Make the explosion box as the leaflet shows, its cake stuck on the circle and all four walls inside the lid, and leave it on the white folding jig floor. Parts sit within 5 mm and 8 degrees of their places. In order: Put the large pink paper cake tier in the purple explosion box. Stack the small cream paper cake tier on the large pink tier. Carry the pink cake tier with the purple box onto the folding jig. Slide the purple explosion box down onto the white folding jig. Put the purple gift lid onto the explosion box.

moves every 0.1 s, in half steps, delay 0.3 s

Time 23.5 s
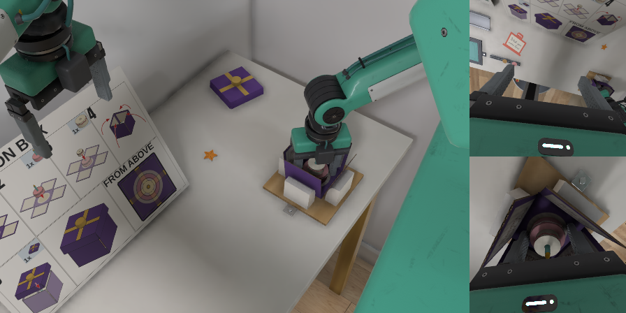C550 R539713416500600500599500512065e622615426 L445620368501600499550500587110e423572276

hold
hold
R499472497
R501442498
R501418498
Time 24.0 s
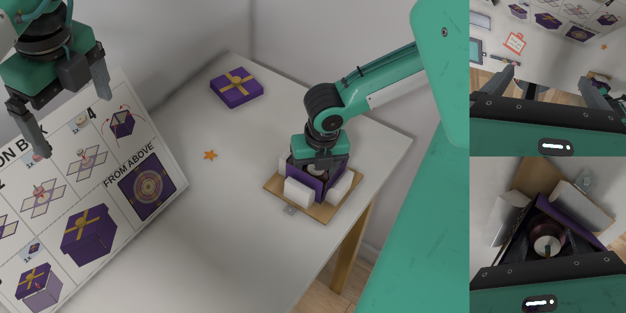C550 R539717416500600500599500512065e621619425 L445620367501600499550500587110e423572276

R501412496
R500414500500496500500
R494424511500492500500
R477440539500488500500
R459456569500482500500
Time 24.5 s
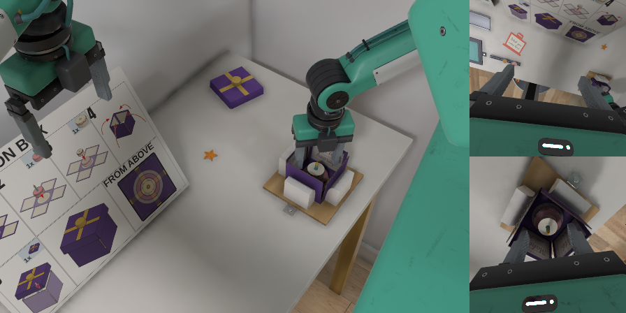C550 R539700416500600500599500512065e622607428 L445620368501600499550500587110e423572276

R448478588500480500500
R446494596500478500500
R443506597500478500500
R443512597502478501500
R444514595502478501500
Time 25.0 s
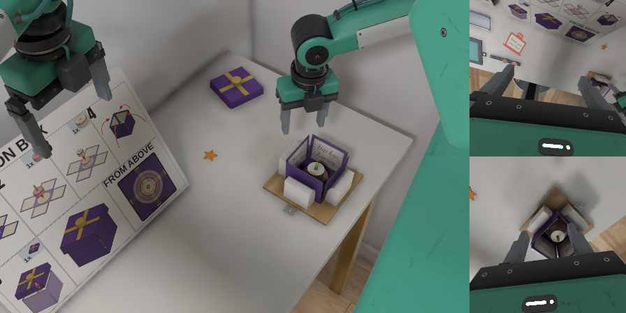C550 R530689432500600500597500526065e620605429 L445620368501600499550500587110e423572276

R443516597502478501500
R441518597502478501500
R443518597504478501500
R443516597504478501500
R444518595504478499500
